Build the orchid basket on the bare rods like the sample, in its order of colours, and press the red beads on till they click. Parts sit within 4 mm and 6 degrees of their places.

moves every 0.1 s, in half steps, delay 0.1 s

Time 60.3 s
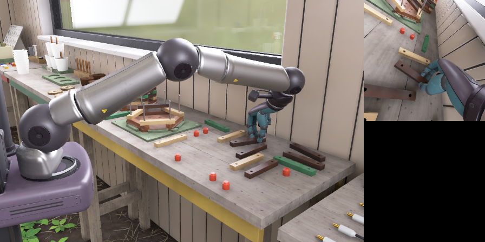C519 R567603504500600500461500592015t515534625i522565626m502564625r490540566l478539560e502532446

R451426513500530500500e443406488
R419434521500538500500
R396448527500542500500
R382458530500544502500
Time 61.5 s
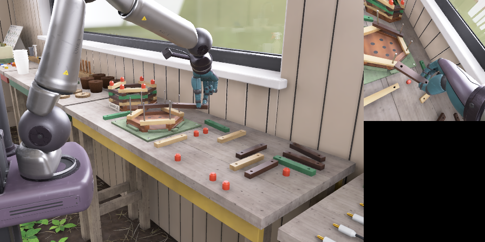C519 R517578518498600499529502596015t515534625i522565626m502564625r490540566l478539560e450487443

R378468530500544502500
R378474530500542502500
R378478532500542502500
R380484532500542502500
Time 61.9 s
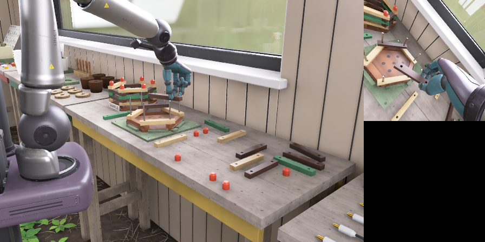C519 R496572524497600499553502585015t515534625i522565626m502564625r490540566l478539560e430483441

R386490530500542502500
R407494522500534502500
R433496517500526500500
R462498509
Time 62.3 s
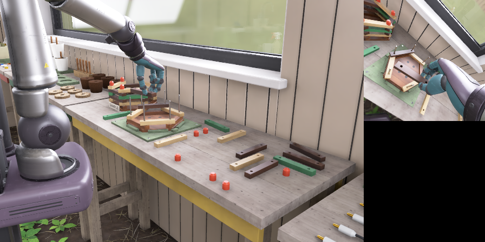C519 R475570529496600500572503570015t515534625i522565626m502564625r490540566l478539560e421483436

R484500503500508502500
hold
hold
hold
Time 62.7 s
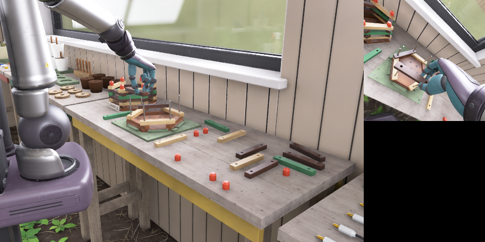C519 R471570531496600500576503565015t515534625i522565626m502564625r490540566l478539560e420483436

hold
hold
R502500496
hold
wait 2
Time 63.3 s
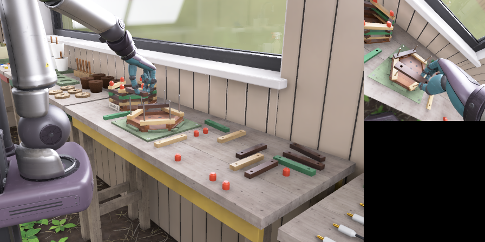C519 R471570530496600500576503564015t515534625i522565626m502564625r490540566l478539560e420483436

R500512498500498502500
R500526500500498504500
R500532498
R500530498
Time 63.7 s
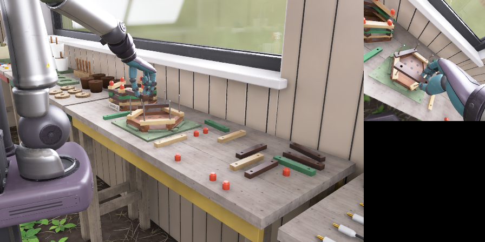C519 R471573531494600500576505565015t515534625i522565626m502564625r490540566l478539560e422483437

R498532498500500500500
R500542498
R500556498
R500568498
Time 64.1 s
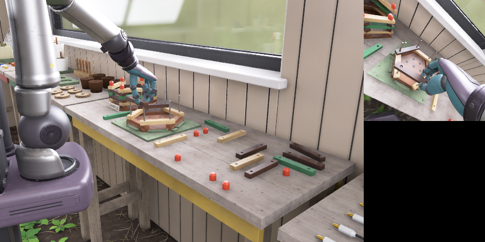C519 R471580531494600500576505565015t515534625i522565626m502564625r490540566l478539560e425483439

R500568498
R500558498
R498536498
R498516498
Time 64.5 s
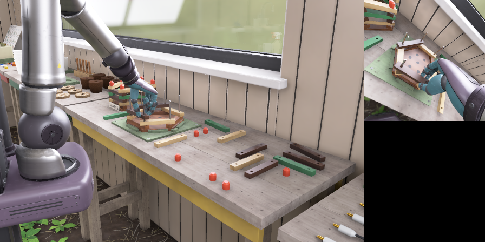C519 R471591531494600500576505565015t515534625i522565626m502564625r490540566l478539560e432484444

hold
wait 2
R500498498t500507498i500497499m500496499
R500494498t500501500i500500501m500499500
R502474498t500498500i500502500m500502500
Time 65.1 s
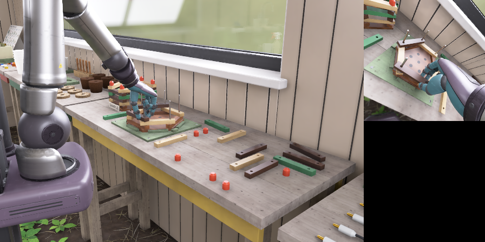C519 R471592531494600500576505565015t515534625i522565625m502564625r490540566l478539560e433484445

R502448496t500496500i500504500m500504500
R504420494t500489499i500508499m500508500
R509406491i501505500m502507500
R540430473t500494500i501500500m503501500
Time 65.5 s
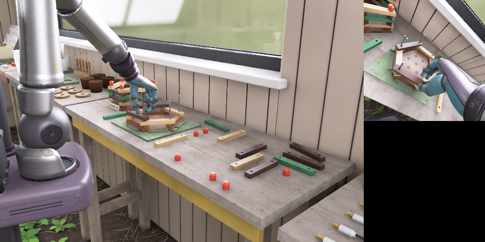C519 R471585530494600500576505565025t515529625i522570626m502569625r490540566l478539560e428483441

R577468455500502498500t500499500i501498500m503498500
R604500439i501498500
R614512434m501499500
R614516432
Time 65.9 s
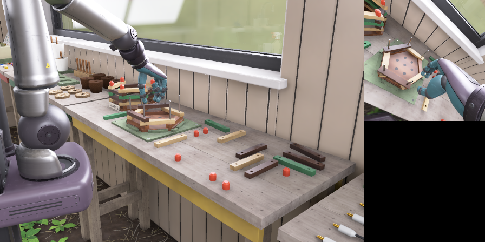C519 R485577523495600500576504564032t515523625i523570626m506570625r490540566l478539560e424483439

R614518432500502498500
R614518432
R614518432500502496500
R614516432
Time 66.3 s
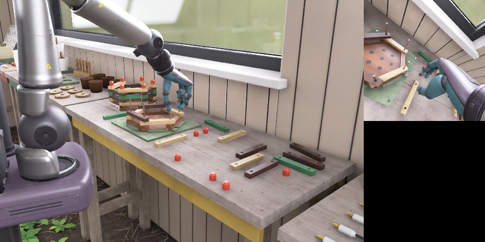C519 R503580513495600500577504564031t515523625i523570626m506570625r490540566l478539560e430483441

R612518432
R614516432
R612516432500502496500
R612516432
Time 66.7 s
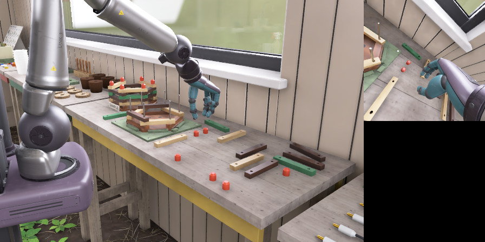C519 R523583501496600500577503563031t515523625i523570626m506570625r490540566l478539560e442485441

R612518432
R612518432
R612518434
R610516434502502496500
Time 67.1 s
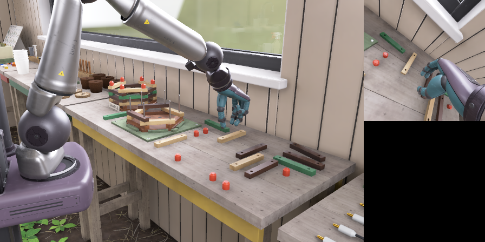C519 R544587489497600500578503563031t515523625i523570626m506570625r490540566l478539560e456489439

R612516434
R612516432
R612518434500502498500
R610518434
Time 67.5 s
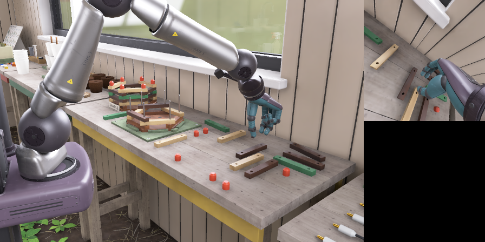C519 R564590478498600500578501562031t515523625i523570626m506570625r490540566l478539560e471497434

R610516434500502498500
R608516435500502496500
R602516439
R583512450
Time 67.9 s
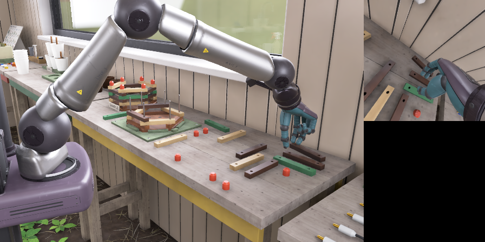C519 R584593467499600500579501561031t515523625i523570626m506570625r490540566l478539560e485508430

R560508464
R533504480
hold
hold
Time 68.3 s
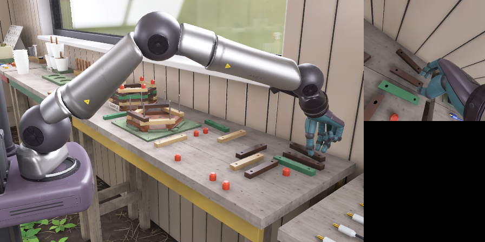C519 R597595459499600500579500561031t515523625i523570626m506570625r490540566l478539560e493518428

hold
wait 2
R498496502
R496496502
hold
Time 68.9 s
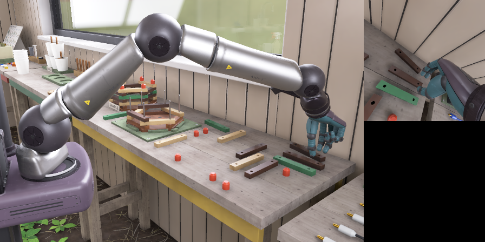C519 R597595459500600500579500561031t515523625i523570626m506570625r490540566l478539560e493518428

hold
hold
R498518502
R498536502
R496548502
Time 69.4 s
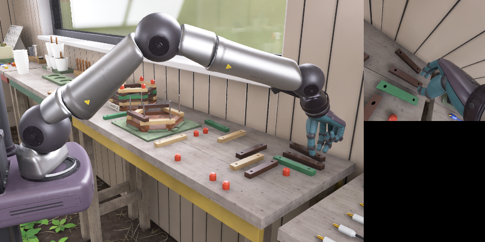C519 R597595459500600500579500561031t515523625i523570626m506570625r490540566l478539560e493518428

R498546500
R498530498
hold
hold
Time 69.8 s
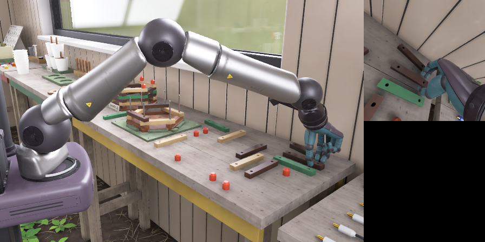C519 R597604460500600500579500561031t515523625i523570626m506570625r490540566l478539560e495521427

R498498500
hold
Rt501508500i498496500m498496501
Rt501510500i499494499m498495500
Rt501510499i499494499m498494499
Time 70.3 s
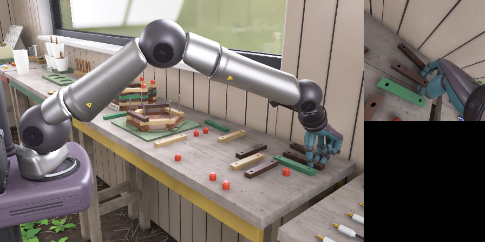C519 R597604460500600500579500561029t515525625i523569626m505569625r490540566l478539560e495521427

Rt501511498i500493498m499494498
Rt501512498i499494499m500494498
Rt501514497i499494499m500494498
Rt500514496m501494497
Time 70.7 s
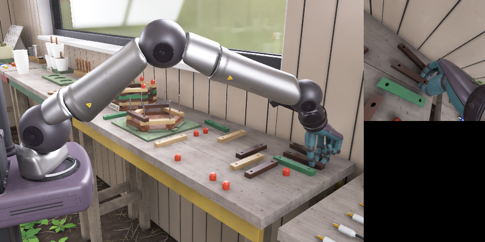C519 R597604460500600500579500561016t516533625i522564625m503564625r490540566l478539560e495521427

Rt499514496
Rt498515496
Ri500493498
hold
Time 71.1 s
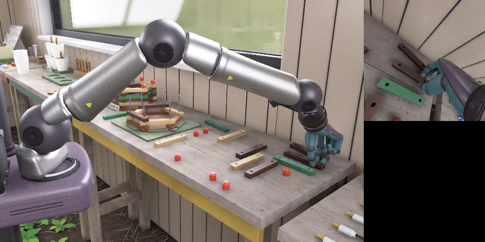C519 R597604460500600500579500561015t515534625i522565625m504564625r490540566l478539560e495521427

hold
R498476500500502500500
R494454502500504500500
R475434516500512500500
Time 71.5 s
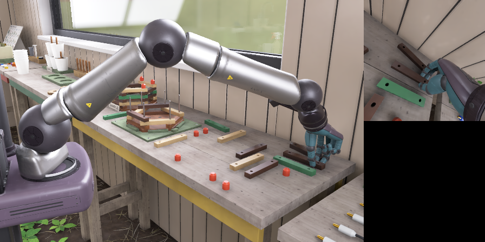C519 R597603460500600500579500561015t514534625i522564625m504565625r490540566l478539560e495521427

R450434535500520500500
R426444555500526500500
R408460566500528500500
R399470573500530502500
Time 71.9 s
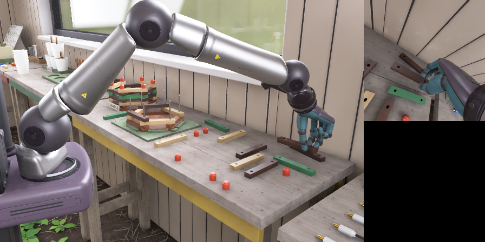C519 R588592466500600500586500550015t514534625i522564625m504565625r490540566l478539560e483506435

R395474575500528502500
R395474575500528502500
R397474575500528502500
R397474575500528502500
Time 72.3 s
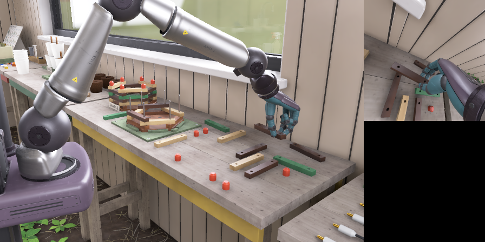C519 R572588478499600501593501536015t514534625i522564625m504565625r490540566l478539560e470497445

R397474575500528502500
R397474575500528500500
R395474575502528500500
R395474575502528502500
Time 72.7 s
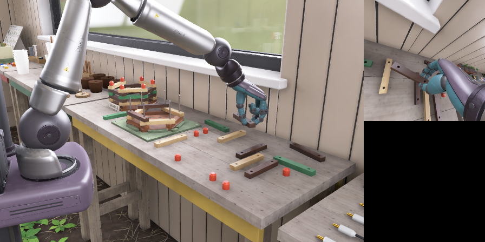C519 R553584492499600501598501520015t514534625i522564625m504565625r490540566l478539560e453490457

R395474575502528502500
R397476577500528502500
R397476577500528502500
R397476577500528502500
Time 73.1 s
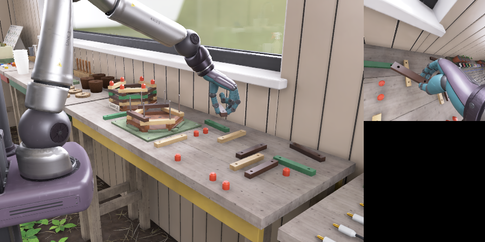C519 R535579505499600502600501503015t514534625i522564625m504565625r490540566l478539560e439488462

R395474575502528502500
R395474575502528502500
R395474573502528502500
R399476571500528502500
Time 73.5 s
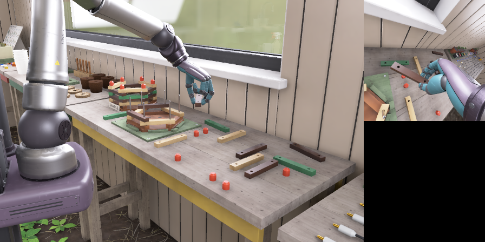C519 R514574521498600503599502483015t514534625i522564625m504565625r490540566l478539560e429487463

R404478567500526502500
R422482555500520500500
R443486540502514500500
R467492522502508500500
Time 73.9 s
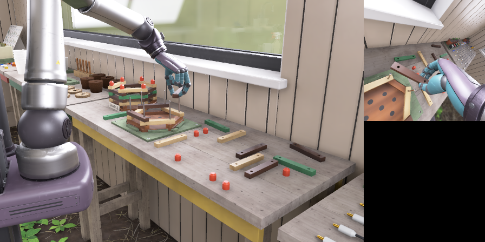C519 R500571531499600503595502470015t514534625i522564625m504565625r490540566l478539560e426488466

hold
R496498500500502502500
hold
hold
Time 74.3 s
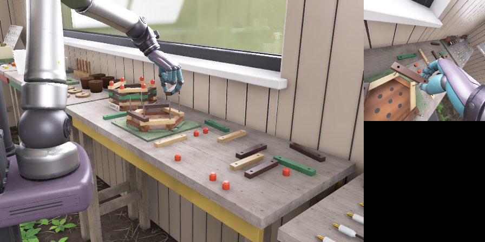C519 R495570534499600504594502466015t514534625i522564625m504565625r490540566l478539560e425488468

R500512496500506500500
R500524496502512498500
R500532496502512498500
R500532498
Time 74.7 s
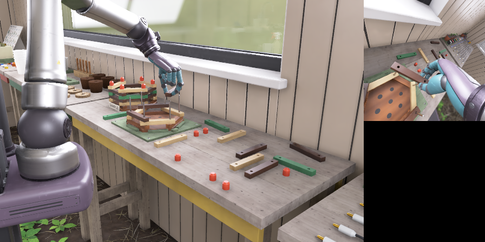C519 R495572534499600504593503463015t514534625i522564625m504565625r490540566l478539560e425489469

R500534498
R500540498
R500556498
R500568498
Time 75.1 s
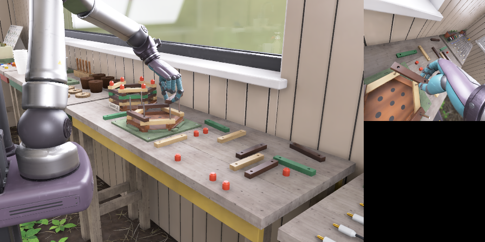C519 R496579534499600504592502460015t514534625i522564625m504565625r490540566l478539560e425490472

R500568498
R498558498
R498534498
hold
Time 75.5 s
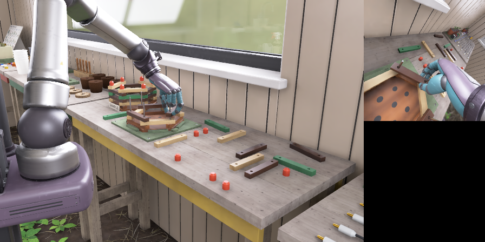C519 R496590534499600504592502460015t514534625i522564625m504565625r490540566l478539560e426493478

R500502498
hold
hold
hold
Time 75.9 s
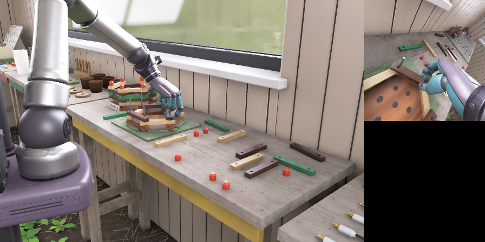C519 R496592534499600504592502460015t514534625i522564625m504565625r490540566l478539560e426493479

hold
R500500496
hold
hold
R500498496
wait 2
Rt500507498i500497499m500496499
R500494498t501500500i500499500m500499500
R500474498t500498500i500502500m500502500
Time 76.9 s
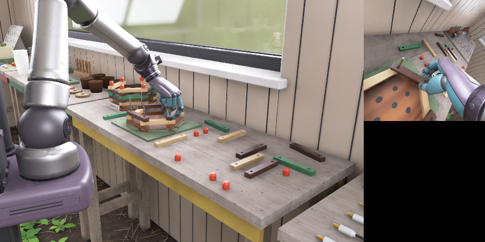C519 R496592534499600504592502460016t514534625i522564625m504565625r490540566l478539560e426493479

R500452498t500496500i500504500m500504500
R498424498t500488499i500510500m500510500
R498408496t500489499i501507500m501508500
R498396498500502500500t501494499i501502500m502502500
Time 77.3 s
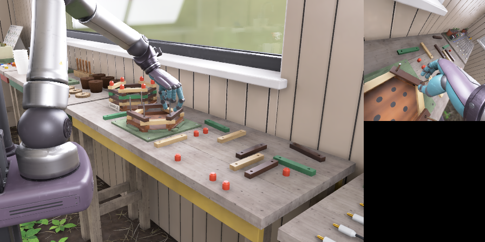C519 R496583534499600505592502460031t514526625i522571625m504572625r490540566l478539560e426491475

R494396500498506500500i501498500m502497500
R469414516498514500500
R438438534498520500500
R411468550498522500500
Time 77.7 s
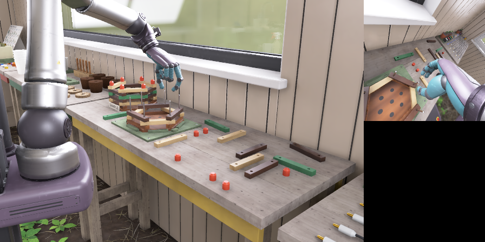C519 R493566535500600504589502455034t515522624i524571625m506571625r490540566l478539560e425489469

R398490559498522500500
R392508561498522500500
R390520562498522500500
R394536557498524502500
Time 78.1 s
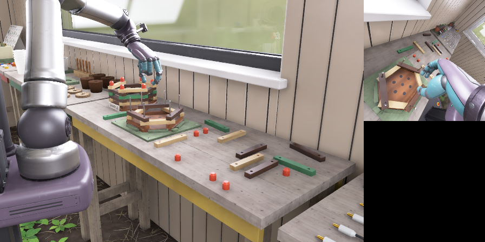C519 R475565546500600503582501443033t515522624i524571625m506571625r490540566l478539560e421492476

R399548555498524502500
R405562552498522500500
R409570552498522500500
R413576550500522500500
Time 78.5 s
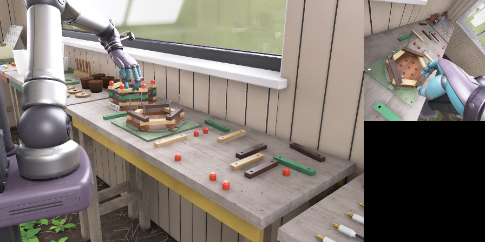C519 R457574556501600501573500432033t515522624i524571625m506571625r490540566l478539560e416499487

R415578548500522502500
R417576546500522502500
R421570543498520502500
R436558536498516500500
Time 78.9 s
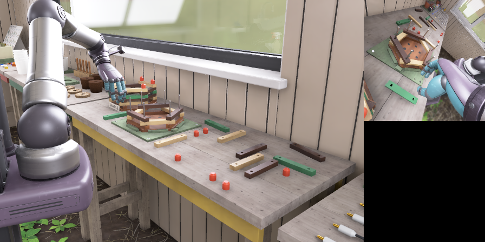C519 R442588565501600501563500423033t515522624i524571625m506571625r490540566l478539560e411509499

R454542525500512500500
R475524514
hold
hold
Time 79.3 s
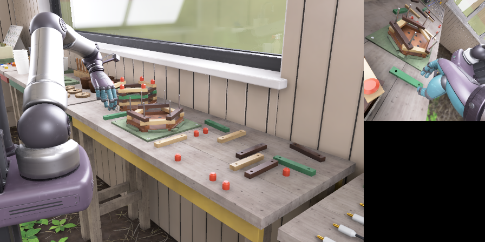C519 R434595570501600500558500418033t515522624i524571625m506571625r490540566l478539560e408518507

R500498498
hold
R500502496
R500516496
R500534496
R500546498
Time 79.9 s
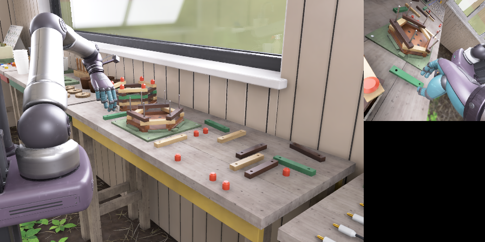C519 R434597570500600500558500418033t515522624i524571625m506571625r490540566l478539560e408518507

R500544498
R500530498
hold
hold
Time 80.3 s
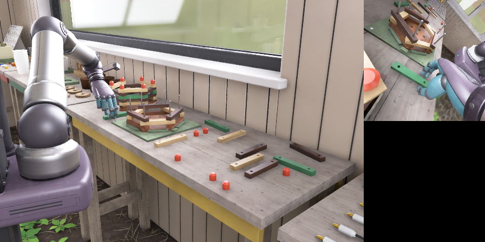C519 R434604570501600500558500418033t515522624i524571625m506571625r490540566l478539560e407521508

hold
Rt501508500i498497500m498496501
Rt500509500i499495499m498495500
Rt500510500i499494500m498495500
Rt501510499i500495499m499494498
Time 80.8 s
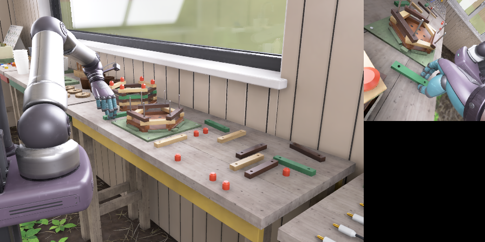C519 R434604570500600500558500418023t515529624i522567625m504567625r490540566l478539560e407521508

Rt502511498i499495499m500494498
Rt502513497i499493498m500494498
Rt501514496m500494498
Rt500514496
